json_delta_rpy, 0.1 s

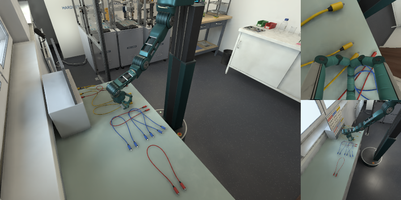R 448 162 20, -58 2 -81, -38 88 29, 3, tips 0 -11 136, 6 4 133, -9 5 136. Base. Camera 748 990 792, -38 -66 -64, -88 48 2

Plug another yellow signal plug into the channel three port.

{"arm": {"position": {"x": 0.5, "y": -0.4, "z": 2.3}, "grip": 0.00, "thumb": {"thumb_x": 0.0, "thumb_y": 1.4, "thumb_z": -0.8}, "index": {"index_x": -1.7, "index_y": -0.7, "index_z": -0.8}, "middle": {"middle_x": 1.3, "middle_y": -0.7, "middle_z": -0.8}}}
